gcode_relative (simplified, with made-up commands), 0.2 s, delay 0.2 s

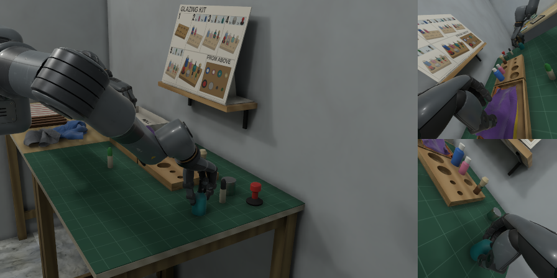R 490 -326 50, 2 -8 -100, 94 34 -1, 31, tips 17 22 123, 26 69 124, 6 70 124, -13 40 61. L 528 272 147, 15 -21 -97, -55 79 -25, 28, tips 17 -24 123, 26 -69 125, 6 -69 124, -13 -40 66. Base. Camera -39 -1109 531, 55 77 -32, 82 -56 5

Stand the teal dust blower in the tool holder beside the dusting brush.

T1 G91 G1 X0.8 Y3.6 Z12.3 A0.3 B0.5 C0.0 S15.2
T1 M100 (thumb) -0.5 1.0 -0.2
T1 M100 (ring) -0.1 0.9 -1.1
T2 G91 G1 X0.0 Y0.0 Z0.0 A0.0 B0.0 C0.0 S28.3
